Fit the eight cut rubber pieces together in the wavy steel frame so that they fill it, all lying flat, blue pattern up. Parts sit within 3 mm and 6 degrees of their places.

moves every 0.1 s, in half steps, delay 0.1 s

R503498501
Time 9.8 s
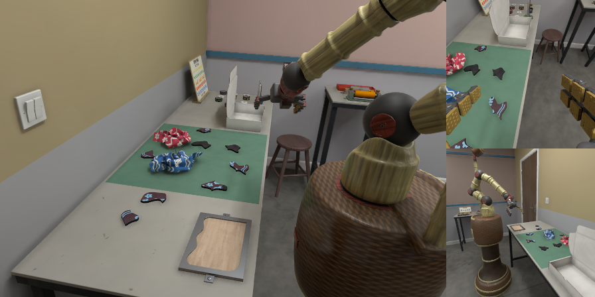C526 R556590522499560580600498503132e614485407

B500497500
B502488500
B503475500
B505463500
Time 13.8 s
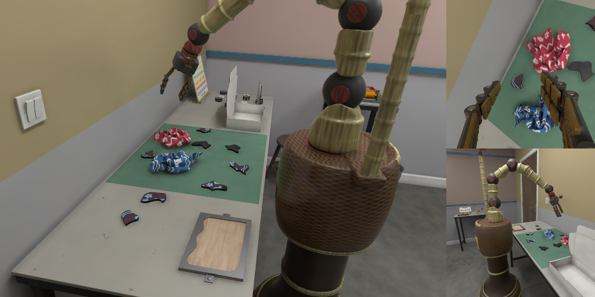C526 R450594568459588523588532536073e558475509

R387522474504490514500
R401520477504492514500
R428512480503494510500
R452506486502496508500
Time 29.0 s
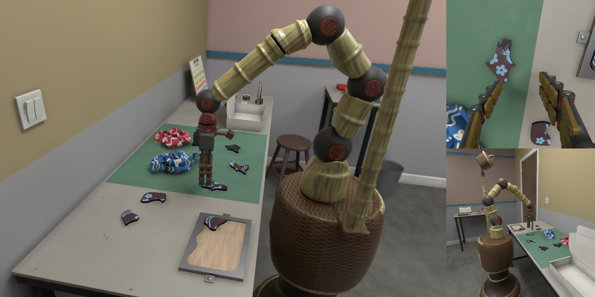C526 R494646494500600499493499400067e577514487

R508474632502578499500e492500530
R505478631503578498500e484502532
R498484631504578500500e473506537
R494492631504578500500e465512544
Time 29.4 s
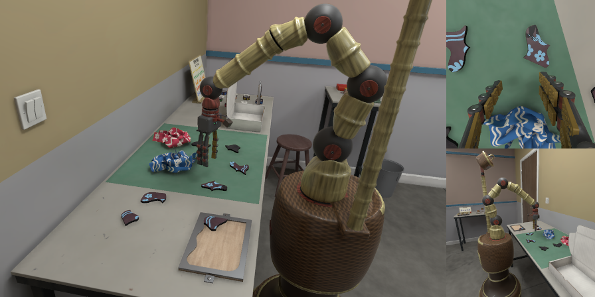C526 R495641523500600498437499422067e576514495

R492496632503578501500e459516549
R492498632502578499500e458520555
R491498631502578499500e457522560
R489500632503578501500e458526562
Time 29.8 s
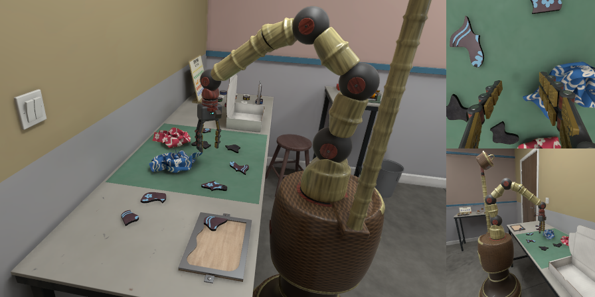C526 R493641549500600498406500466067e568517506

R491502631503578501500e458528567
R491502631503578501500e457532569
R490500629504578500500e459536573
R490498629503578498500e462540573
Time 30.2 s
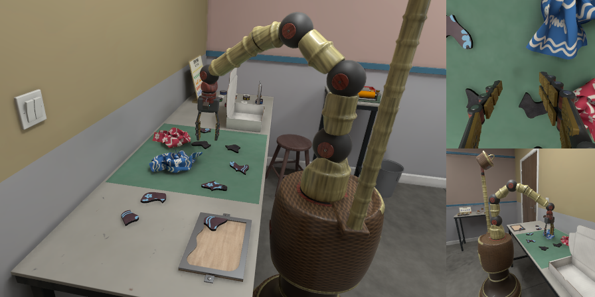C526 R491642576500600498402500520067e561523519

R490494629503578501500
R490492629503578501500
R490494629503578501500
R487496628503578501500
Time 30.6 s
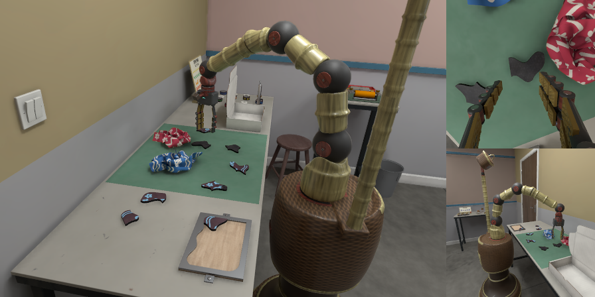C526 R489641602500600498426501568067e555531535

R489500627503578501500
R488504625503576501500
R491510614503570501500
R492514597503560501500
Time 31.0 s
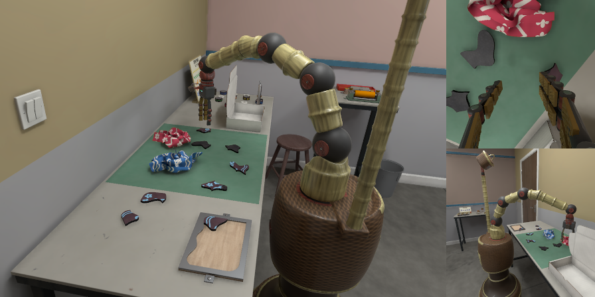C526 R487641624500600498465502594067e550540547

R494512569503544501500
R495508542503528501500
R498502517503514501500
R500498504
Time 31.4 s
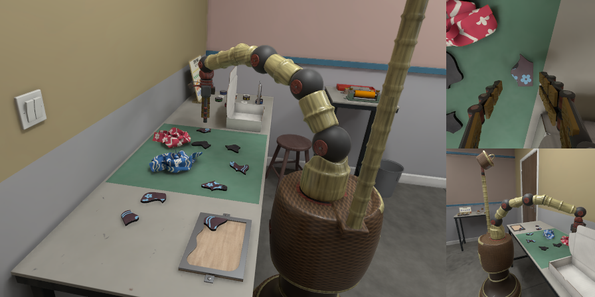C526 R485645640500600498498502600067e547552558

hold
hold
hold
hold
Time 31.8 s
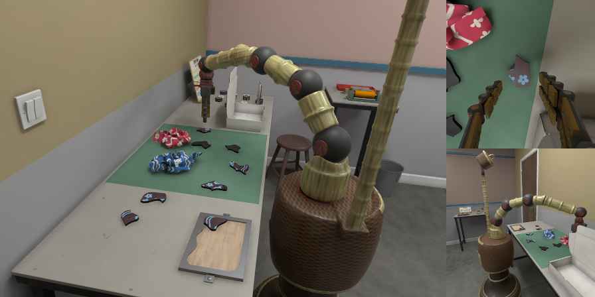C526 R485645641500600499500501600067e547552559

hold
R501496495
R500496493
hold
R502496496
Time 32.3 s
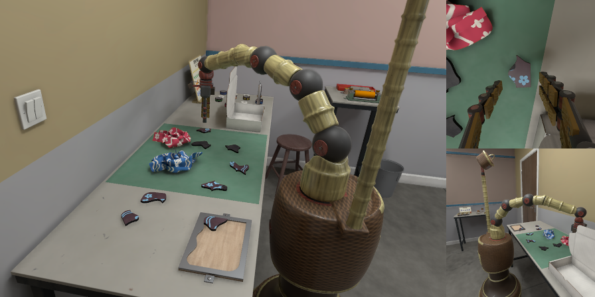C526 R485645641500600500500500600067e547552558

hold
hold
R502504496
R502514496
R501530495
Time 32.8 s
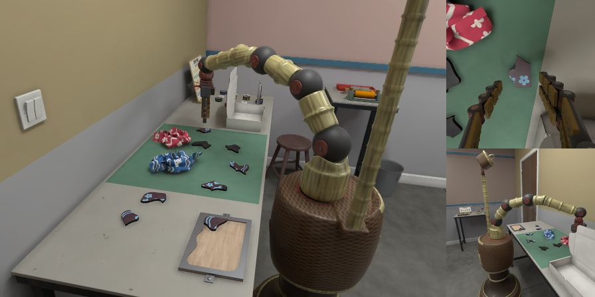C526 R485646640500600499500501600067e547553558

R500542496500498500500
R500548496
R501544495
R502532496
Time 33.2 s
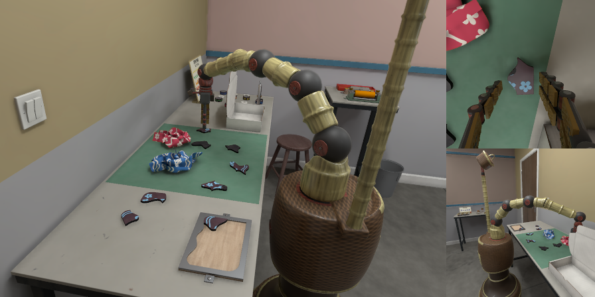C526 R485655640500600499499501600067e546555559

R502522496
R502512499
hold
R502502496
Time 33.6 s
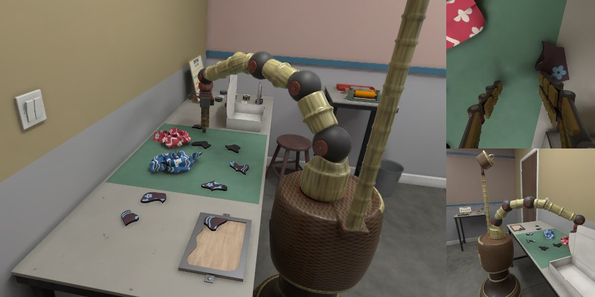C526 R485659640500600500499500600067e545557560

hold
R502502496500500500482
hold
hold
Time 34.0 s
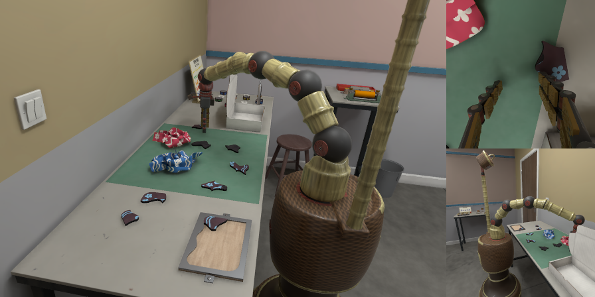C526 R485659640500600500499500600067e545557560

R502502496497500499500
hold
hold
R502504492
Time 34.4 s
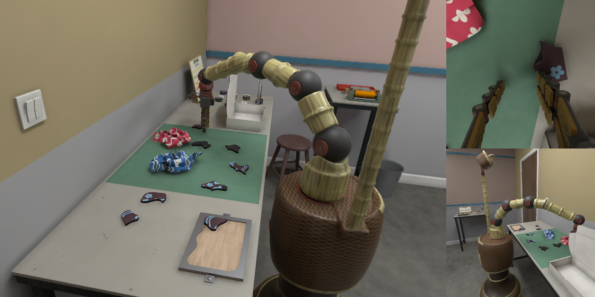C526 R485659641499600501499499600051e545557560

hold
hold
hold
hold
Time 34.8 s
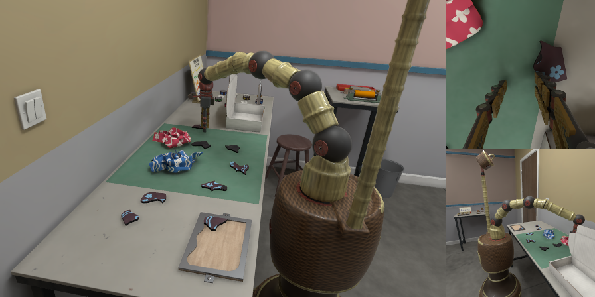C526 R485659641499600501499499600050e545557560

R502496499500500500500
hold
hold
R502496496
